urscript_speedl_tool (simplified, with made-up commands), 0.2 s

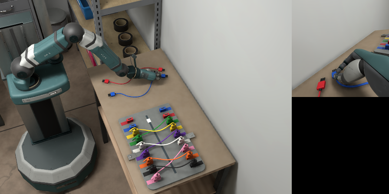R 65 1391 1361, 52 54 66, 78 0 -62, 0, tips 15 37 124, 17 55 125, 6 43 74. Base. Camera 1434, 0 76 65, 100 0 0

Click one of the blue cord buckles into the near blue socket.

speedl(in_tool([-0.001, 0.001, 0.001, 0.03, 0.00, 0.01]), a=5)
rq_move(255)
set_thumb([0.000, -0.009, 0.010])
set_index([-0.005, 0.023, 0.010])
set_middle([-0.005, -0.003, 0.002])
set_base([0.000, 0.000, 0.00])
